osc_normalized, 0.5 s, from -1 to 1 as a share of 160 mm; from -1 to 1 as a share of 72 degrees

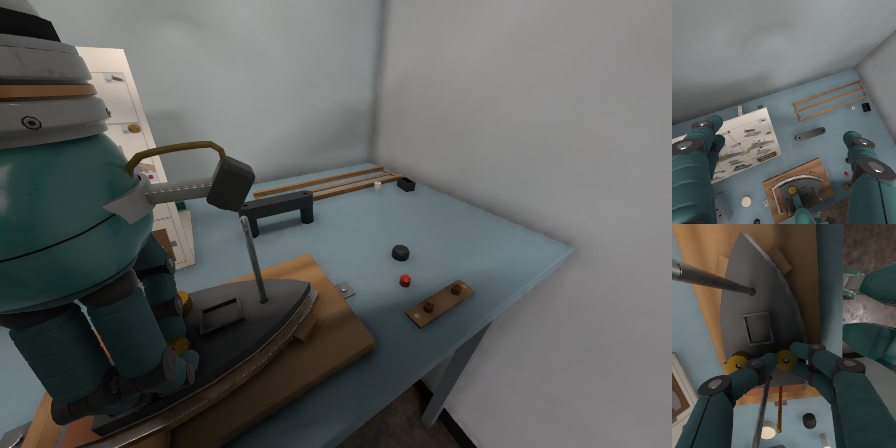R 305 98 62, 0 0 -100, -96 -29 0, 12, tips 0 -15 144, 12 14 146, -12 14 146. L 539 182 403, 50 -6 -86, -1 -100 6, 126, tips 0 75 145, 12 -74 147, -12 -74 147. Base. Head -8 32. Camera 197 -13 226, 84 -12 -53, -14 -99 0

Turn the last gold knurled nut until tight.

[0.003, -0.005, -0.001, -0.002, 0.002, -0.344, 1.00, 0.000, 0.000, 0.000, 0.000, 0.000, 0.000, 0.000, 0.000, 0.000, 0.000, 0.000, 0.000, 0.000, 0.000, 0.000, -1.00, 0.000, 0.000, 0.000, 0.000, 0.000, 0.000, 0.000, 0.000, 0.000, 0.000, 0.000, 0.000, 0.000, 0.000]
